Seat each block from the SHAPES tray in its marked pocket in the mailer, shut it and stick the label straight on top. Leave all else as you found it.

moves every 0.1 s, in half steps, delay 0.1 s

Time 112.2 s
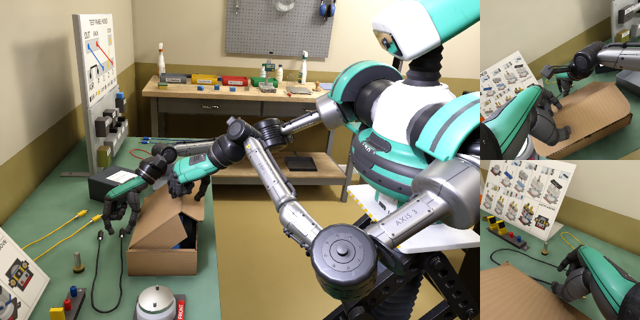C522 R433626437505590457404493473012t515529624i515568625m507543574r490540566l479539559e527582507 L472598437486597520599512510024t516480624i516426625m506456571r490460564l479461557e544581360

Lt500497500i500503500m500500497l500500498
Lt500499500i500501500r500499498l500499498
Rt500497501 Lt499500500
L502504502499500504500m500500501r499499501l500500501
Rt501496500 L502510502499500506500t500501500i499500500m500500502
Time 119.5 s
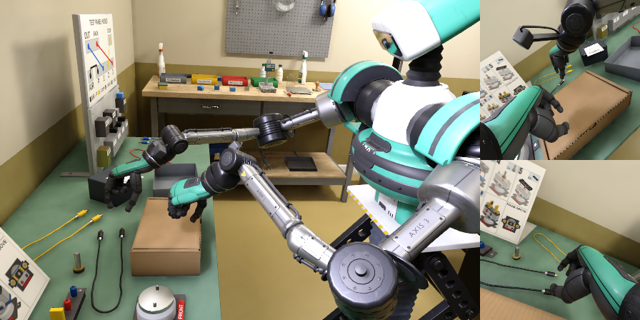C522 R429615454482595475402483503017t515524624i515569625m507544574r490540566l479539559e530580519 L471610433489597521598515484011t515472624i515435625m506457574r490460566l479460559e550583349

R506482594520526513500 L480496477500532516500t500497500i500502500m500500501r499500500l500501500
R507484592518526514500 L480496477500532516500t499505501i498493502m500500502r500500501
R507488588518528514500 L482498476500534514500m500500502l500500502
R507490580518528514500e516494528 L480498477500534514500i499494501
R510492569518528512500 L480498475500532516500
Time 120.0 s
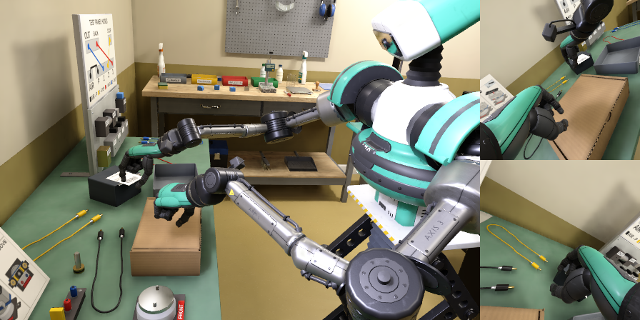C522 R430611478467594495408469522017t515524624i515569625m507544574r490540566l479539559e535580528 L466609427483596524586526457006t515468624i515438625m506456575r490460566l479461559e552580343

R510494555518526512500 L480498475500532516500
R508498543516524510500 L480498477500532514500
R506498529511518506500 L480496477500532514500
R505498520509514505500 L483498480500528512500
L486496486499522510500
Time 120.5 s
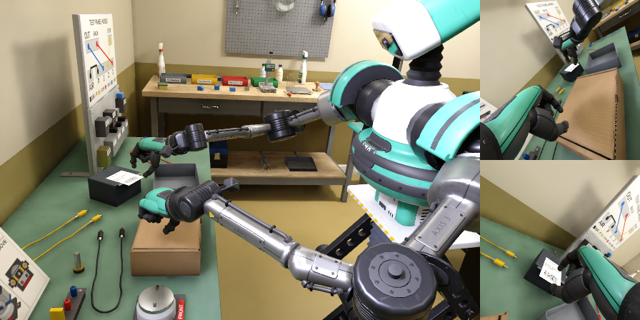C522 R432609493459590518419455537017t515524624i515569625m507544574r490540566l479539559e538581531 L460608420478593531562538431009t515470624i515436625m506456575r490460566l479461560e552575340

L491498491499516508500
R500500500
hold
hold
hold
hold
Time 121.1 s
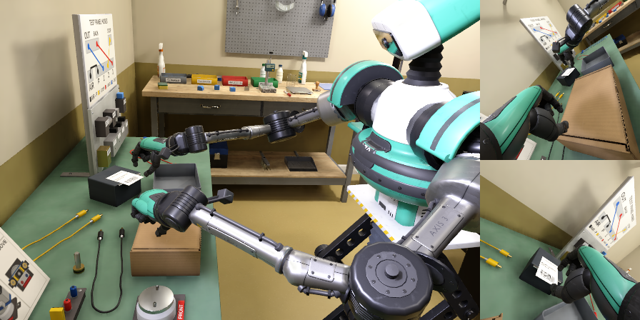C522 R432609494459589520420454538017t515524624i515569625m507544574r490540566l479539559e538581530 L458608419477592532554540426009t515470624i515436625m506456575r490460566l479461560e552576341

R500500500
R500502498
L500498498
R500500500
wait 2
R500502502501500504500
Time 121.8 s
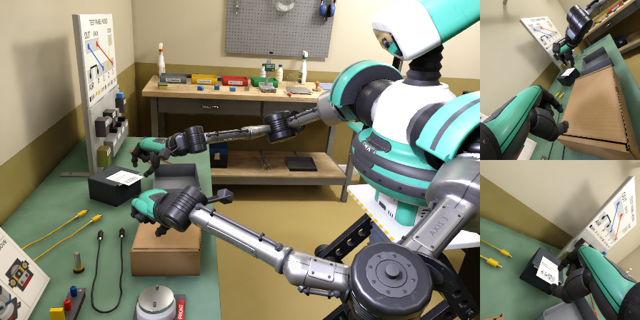C522 R432609494459589520420454538017t515524624i515569625m507544574r490540566l479539559e538581530 L458608419477592533554540426009t515470624i515436625m506456575r490460566l479461560e552576341

R500510500503500508500
R502514500506498511500
R502516500506498513500
R500516502504500514500
R500516500504498514500
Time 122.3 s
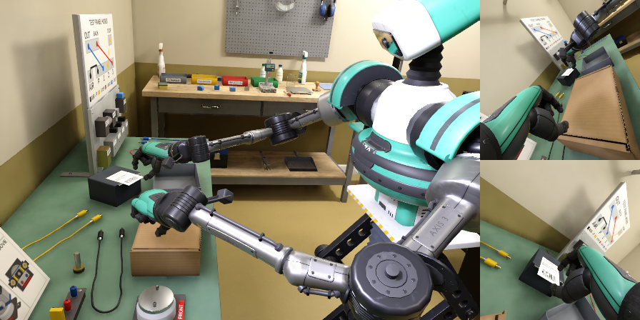C522 R432612494451584523424446536017t515524624i515569625m507544574r490540566l479539559e539583531 L458608419477592532554540426009t515470624i515436625m506456575r490460566l479461560e552576341

R502516502506498513500
R502516502506500513500
R500516500506500511500
R500518500506498511500
R496516503506498513500
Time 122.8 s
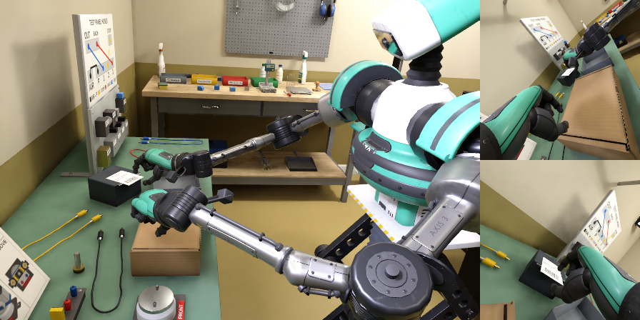C522 R431617494441576527431435531017t515524624i515569625m507544574r490540566l479539559e542586530 L458608419477592532554540426009t515470624i515436625m506456575r490460566l479461560e552576341

R493514505504498512500
R489512506503500508500
R483510509503500506500
R481506509
R479502509
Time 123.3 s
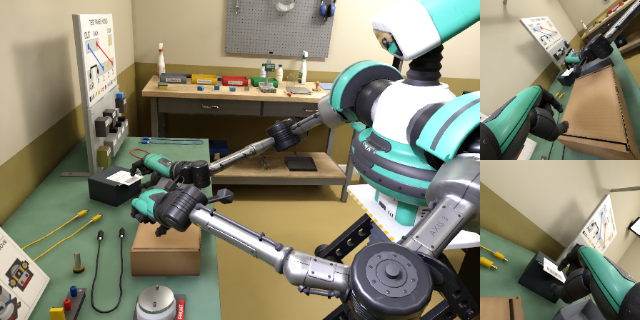C522 R428620497435571529435429529017t515524624i515569625m507544574r490540566l479539559e541587528 L458608419477592532554540426009t515470624i515436625m506456575r490460566l479461560e552576341

R485500506
hold
R500498500
R500498500
Rt500501500
Rt500505500i500495500
hold
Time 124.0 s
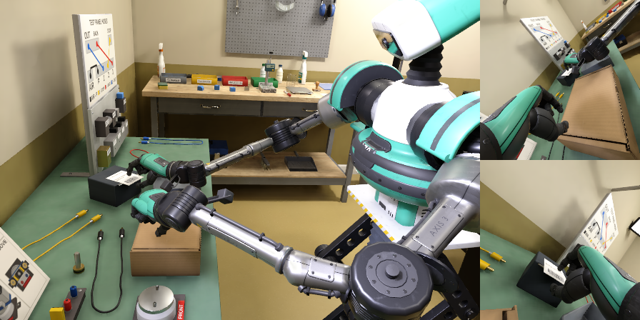C522 R425620497435571529436429529017t515524624i515569625m507544574r490540566l479539559e540587527 L458608419477592532554540426009t515470624i515436625m506456575r490460566l479461560e552576341

Rt500505500i500495500
Rt500504500i501495500
Rt500504500i501495500
Rt500504500i501495500
Rt499504500i500495500
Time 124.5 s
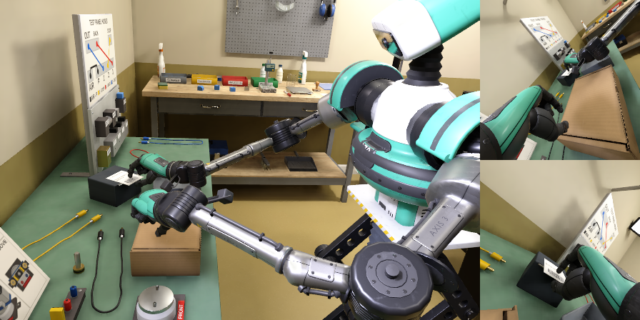C522 R425620497435571529436429529006t515532624i516561625m507544574r490540566l479539559e540587527 L458608419477592532554540426009t515470624i515436625m506456575r490460566l479461560e552576341

Rt499504500i500495500
Rt499504500i500495500
Rt500505500i500495500
Rt500505500i500499500
Rt501506500
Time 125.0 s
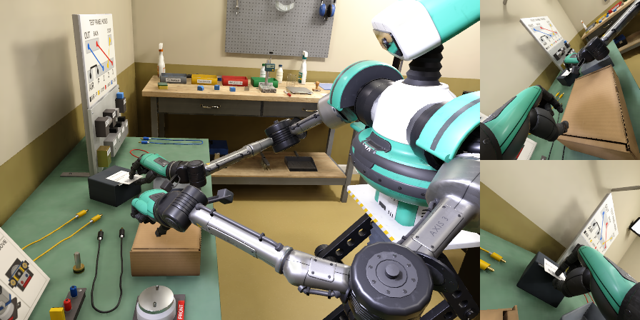C522 R425620497435571529436429529000t514536625i516556626m507544574r490540566l479539559e540587527 L458608419477592532554540426009t515470624i515436625m506456575r490460566l479461560e552576341

Rt501504498i501494498
Rt501508497i502487496m500500498r500500498l500500499
Rt501512495i503482494m500500497r500500497l501500497
Rt501513495i503482493m500500497
R502500500m500500497r500500497e497494505
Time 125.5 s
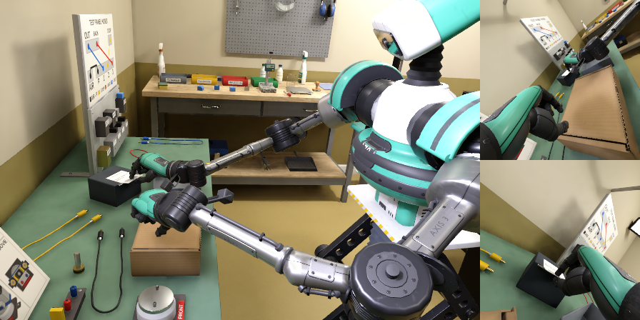C522 R425620497435570529436429529000t515539624i516554626m507544573r490540565l479539558e540587527 L458608419477592532554540426009t515470624i515436625m506456575r490460566l479461560e552576341

R504494497i503484494m500500497r500500497l500500498
R508488497m500500497l500500498
R511484494t501510497m500500497r500500497l500500498
R517476493m500500497r500500497l500501498
R517470493m500500497l500501498
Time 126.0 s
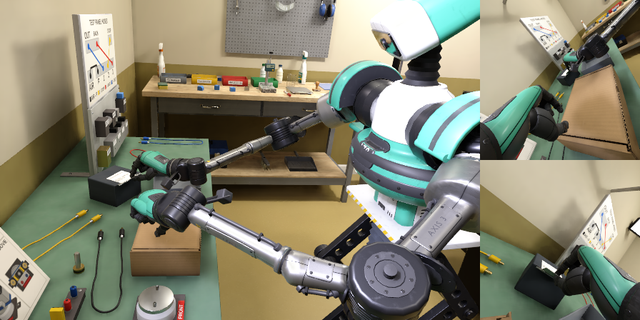C522 R427617497435571529436429529000t515542623i517552625m507544568r490540560l479540554e540586529 L458608419477592532554540426009t515470624i515436625m506456575r490460566l479461560e552576341

R517466493t501510496i502486494m500500497r500501497l500501498
R519464491
R523460491m500501498l500501498
R529454488m500501498r499501499
R540456472500494500500e507486521
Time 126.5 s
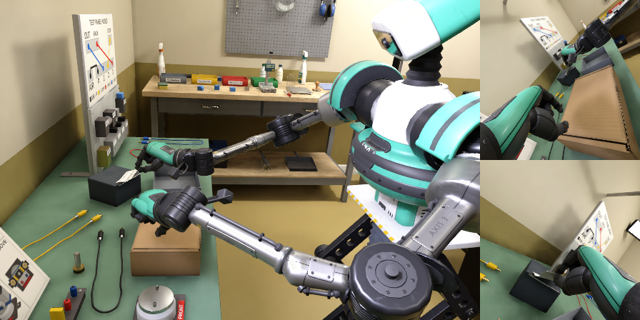C522 R432607494435571529435429529000t515541623i519551625m507544564r491541557l478541551e542584533 L458608419477592533554540426009t515470624i515436625m506456575r490460566l479461560e552576341

R553464448500482502500
R561476433501474504500t502510496r500502499
R562486424501468504500
R563494418501468504500
R563500416501470506500e511504506
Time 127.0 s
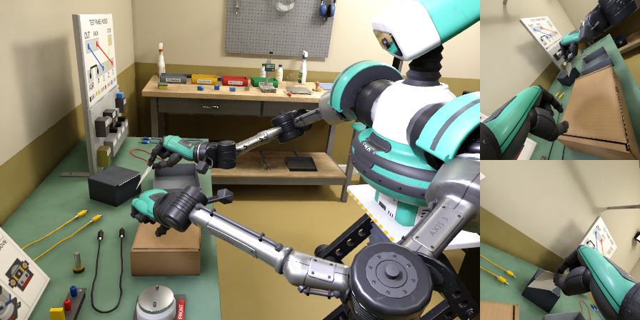C522 R447599478429569515433427515000t515541623i519551625m507545563r490543556l478542551e547583538 L458608419477592533554540426009t515470624i515436625m506456575r490460566l479461560e552576341

R562510414501474506500e505510495
R560516414501478508500e504522483
R557518417499480508500e505530477
R552518424499482508500e503528475
R541514437501486506500
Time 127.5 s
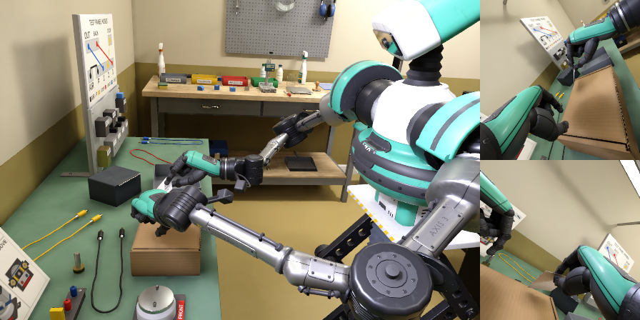C522 R462602456423564500436423501000t515541623i519551625m507545563r490543556l478542551e548587535 L458608419477592533554540426009t515470624i515436625m506456575r490460566l479461560e552576341

R532508453501488504500
R518504471500492502500t503510496
R506502489
hold
R500500502
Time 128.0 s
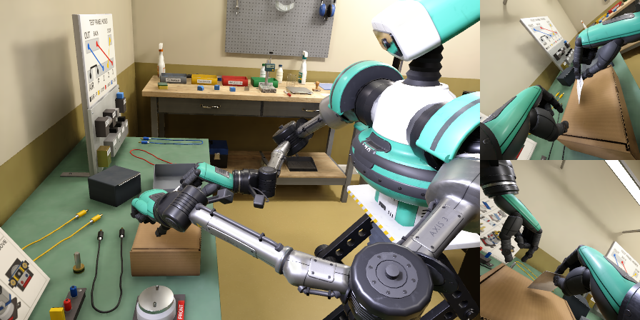C522 R469604445421562494439421495000t516541623i519551625m507545563r490543556l478542551e548591531 L458608419477592532554540426009t515470624i515436625m506456575r490460566l479461560e552576341

hold
R500500500498502500500
R498500500494506499500
R496500499488512500500
R496500499484516500500
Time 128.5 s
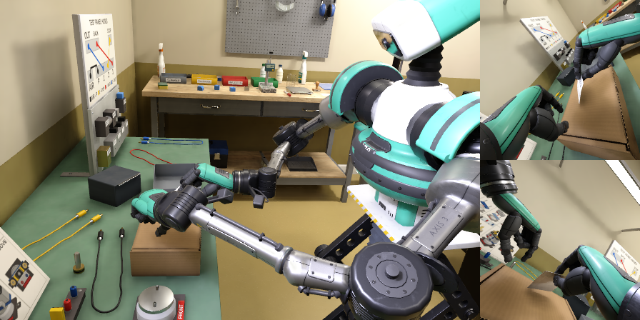C522 R469604445422562494438421498000t516541623i519551625m507545563r490543556l478542551e548592531 L458608419477592532554540426009t515470624i515436625m506456575r490460566l479461560e552576341

R496500499482518499500
R496500501482518499500t504511497
R496500501486516500500
R496500501490512499500
R498500498492508499500
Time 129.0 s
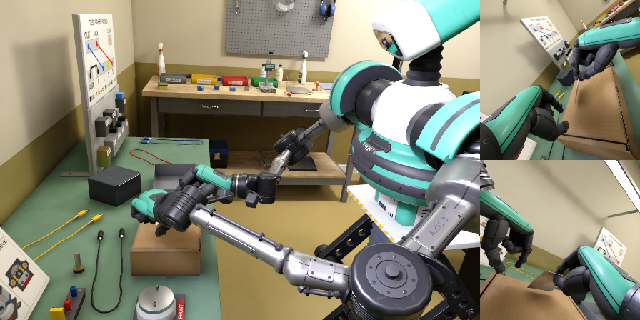C522 R467604445421561497439423519000t516541623i519551625m507545563r490543556l478542551e548597523 L458608419477592532554540426009t515470624i515436625m506456575r490460566l479461560e552576341

hold
hold
R500502500 L501500504
R500514498502504500500e495500495 L495500519
R500528498504506499500 L489498536
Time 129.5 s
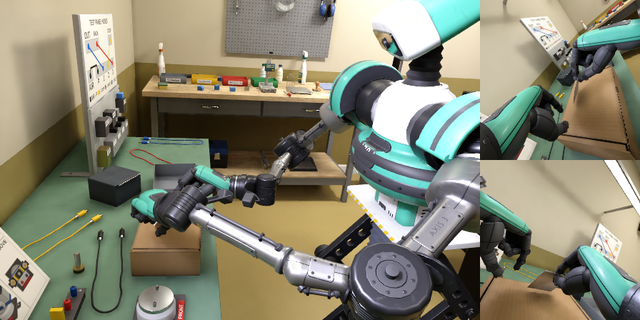C522 R467605445421561498440424524000t516541624i519551625m507545563r490543556l478542551e548598521 L458608419477592532554540426009t515470624i515436625m506456575r490460566l479461560e551576342

R500532498 L483498549500500502500e474494530
R504530499 L482498555
R506526501 L487502552
R508524501 L492502546
R510522499 L498506543
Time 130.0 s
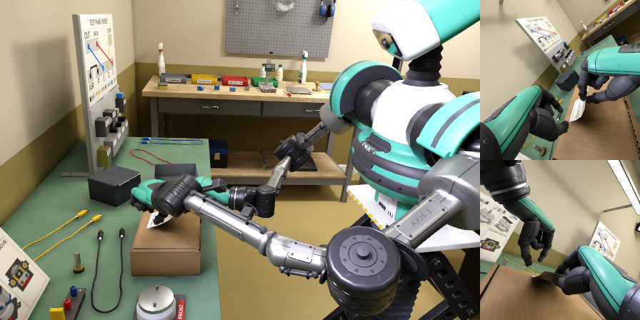C522 R468613445421562500440424525000t516541624i519551625m507545563r490543556l478542551e549600519 L454608433477592533554540426009t515470624i515436625m506456575r490460566l479461560e545576351

R512520500 L499508538
R512520500 L499508538
R510518501 L501508538
R506510501 L503510532
R504502501 L503512520
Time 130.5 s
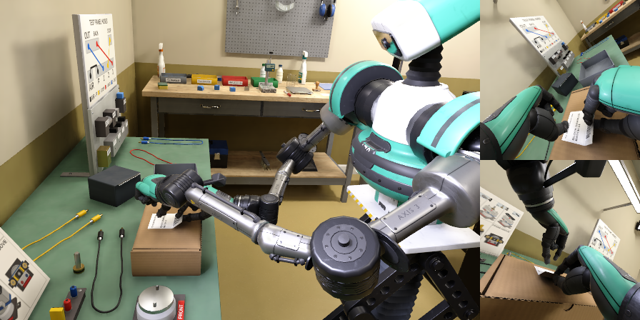C522 R470619445421562500440424525000t516541624i519551625m507545563r490543556l478542551e551601519 L454611443477592533554540426009t515470624i515436625m506456575r490460566l479461560e542577357

Rt504511496 L502514512
L501516506
L503516504
L503514504
hold
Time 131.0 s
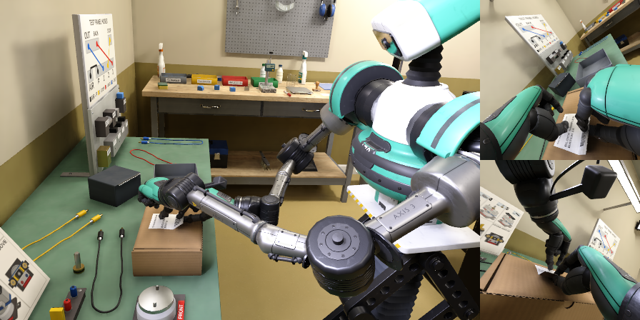C522 R470619445421562500440424525000t516541624i519551625m507545563r490543556l478542551e551601519 L454615446476591533554540426009t515470624i515436625m506456575r490460566l479461560e542578359

hold
Lt500501501
hold
Rt504508497i500489496 Lt501502501
Rt501503499i499497499
Rt500499500i500501500
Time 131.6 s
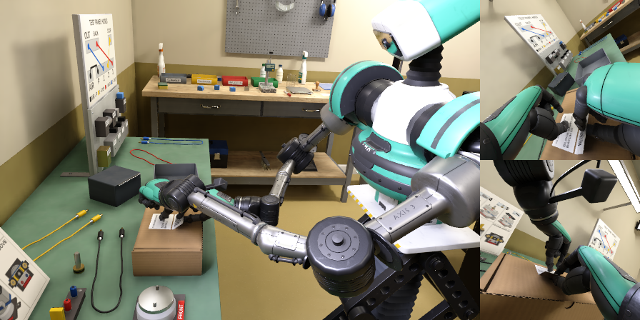C522 R470619445421562500440424525000t516540624i518551625m507545563r490543556l478542551e551601519 L454615446476591533554540426008t515470624i515436625m506456575r490460566l479461560e542578359

Rt500499500
Rt501498500i501502500 Lt501503500
Rt500497500i500502500
Rt500493500i500507500m500500502r500499501l500499501
Rt499489501i498508500m500499506r500499502 L502502500
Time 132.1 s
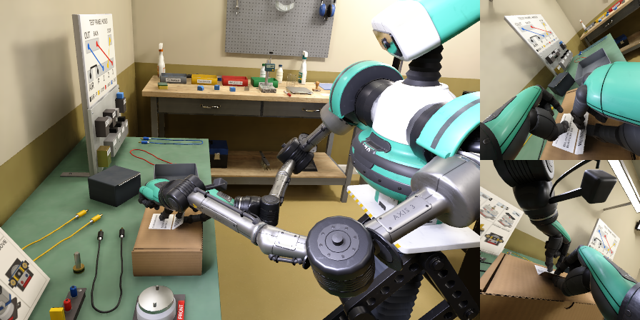C522 R470619445421562500440424525000t516539623i519555626m507545563r490543556l478541551e551601519 L454615446476592533554540426009t515470624i515436625m506456575r490460566l479461560e542578359

Rt499488501i498507500r500498506l500499504 Lt500503501
Rt498487501i497504500m500500506r500499504
Rt498487502m499500506r500497504l501499506
R502496498t498486502i499501500r500499505 L500504500t500504501
R504492499t498486502l501499504
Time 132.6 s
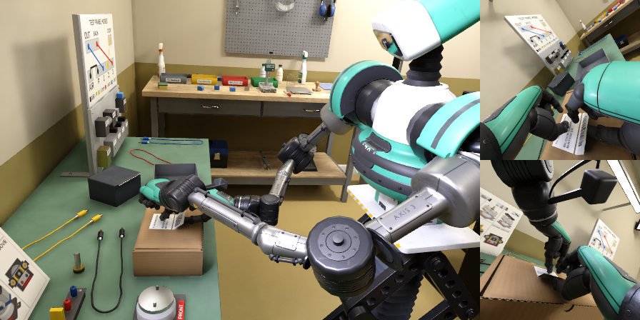C522 R470618445421561501441423525005t516533623i516562626m506544573r490540562l479539557e551601519 L454615446476591533554540426009t515470624i515436625m506456575r490460566l479461560e542578359

R512494500t498487502m500500502l500500502
R520498501t498489502r500500502
R526500500r500500501l500500501
R529500504t498492501 Lt497503501
R523496517502498498500t498493501e505490523
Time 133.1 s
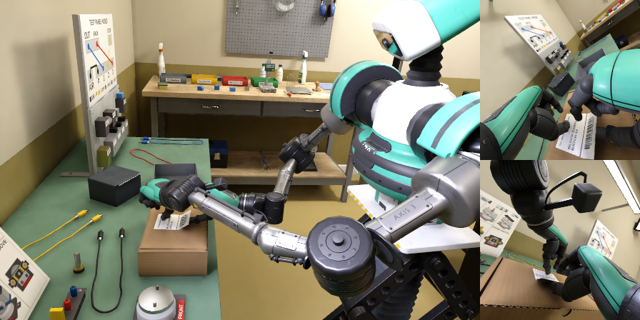C522 R474616445421561500441423525011t515527625i516562626m506544574r490540566l478539560e552601520 L454615446477592533554540426009t517471624i515436625m506456575r490460566l479461560e542578359

R513492533503498495500t498494501 Lt496504501
R503492536505494493500t497497501
R496496531505490489500t496501500 Lt496505500
R491496523506488487500t497503500
R490498518506488487500t500507499 Lt497506500
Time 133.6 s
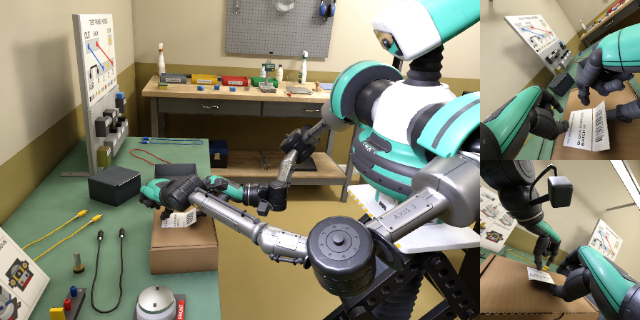C522 R476615453426567498434427517015t513523626i516562626m506544574r490540566l479539560e554595531 L455615446477591533554540426009t515470624i515436625m506456575r490460566l479461560e542578359

R490498516506488487500t502508499 Lt497506501
R490498516506486487500
R490500516506486485500
R492498515506488485500
R490498516506488487500 Lt497506501
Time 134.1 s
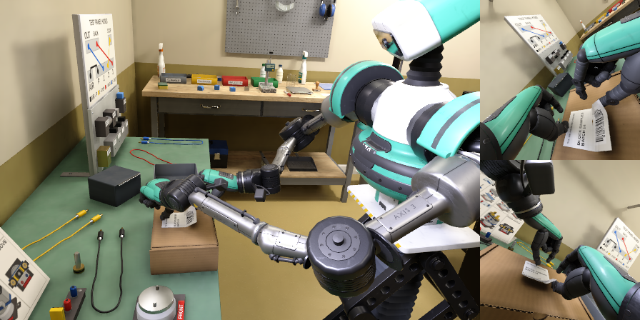C522 R474615457436576493423436505007t515531625i516562626m506544574r490540566l479539560e554588539 L454615446476591533554540426009t515470624i515436625m506456575r490460566l479461560e542578359

R490500514506488487500
R490500516506488487500
R490498516506488487500
R490498516506488487500
R490500514506486487500
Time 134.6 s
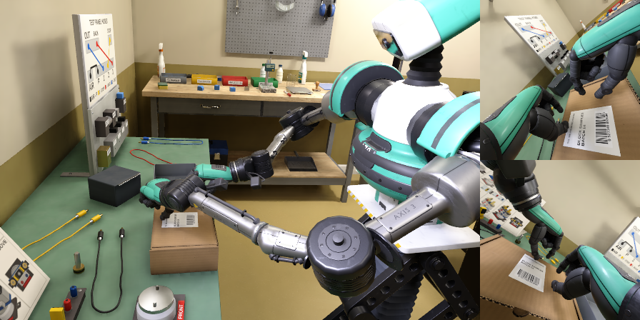C522 R472615461447584491416446492007t515531625i516562626m506544574r490540566l479539560e554580545 L454615446476591533554541426009t515470624i515436625m506456575r490460566l479461560e542578359

R490498514506486487500
R490500516506488487500
R490502514506490487500 Lt497507501
R492506511504490487500
R495510509503492492500
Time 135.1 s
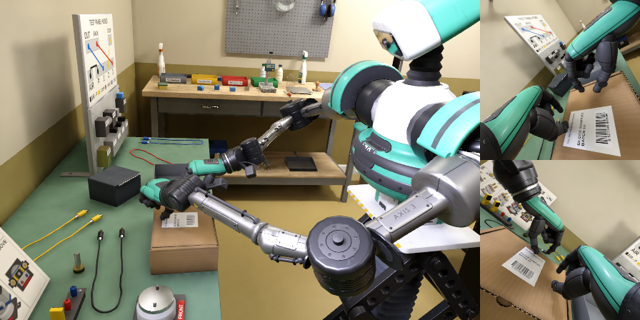C522 R470616465457590491412456481007t515531625i516562626m506544574r490540566l479539560e553574549 L454615446476591533554540426009t515470624i515436625m506456575r490460566l479461560e542578359

R497514507501494496500 Lt497507502
R498516502502498498500
R498518500
hold
Rt500497501
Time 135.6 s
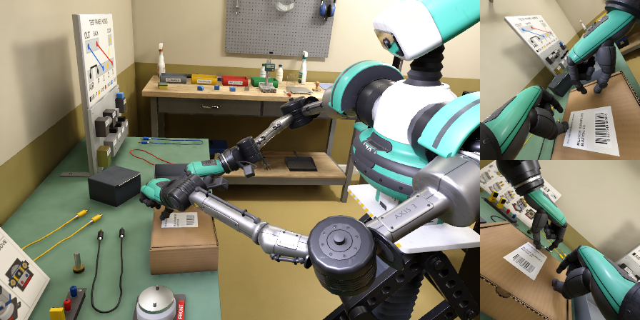C522 R470618466460591490412459477003t515535624i516562626m506544574r490540566l479539560e553573550 L455615446476591533554541426009t513471625i515436625m506456575r490460566l479461560e542578359

Rt500495501
Rt500494501 Lt500507500
R496514501 L496508499500500500500
R496514499t500493502e496498499
R490512497t501492502 L492506497500502500500t501507501
R486512498500502500500t501491503 L485506496
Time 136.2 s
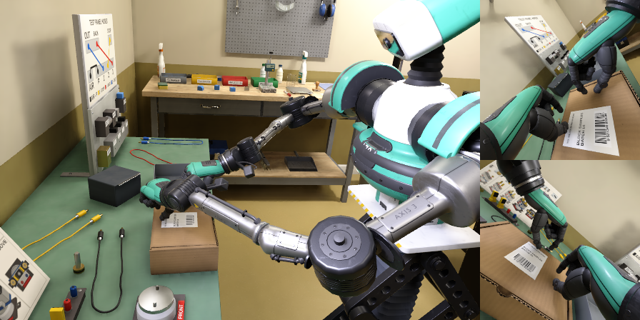C522 R470618466460591490412459477004t514534623i516562626m506544574r490540566l479539560e553572549 L454615446476591533553541426010t514471624i515436625m506456575r490460566l479461560e542578360

R483514496500504500500 L483506494500502500500t501506501
R481516495t501492502 L481508495500502500500t499505501
R481518497500504498500 L479508495500502500500
R479518497 L477508495500502500500t497503500
R479518497 L477508495500502500500t497502500
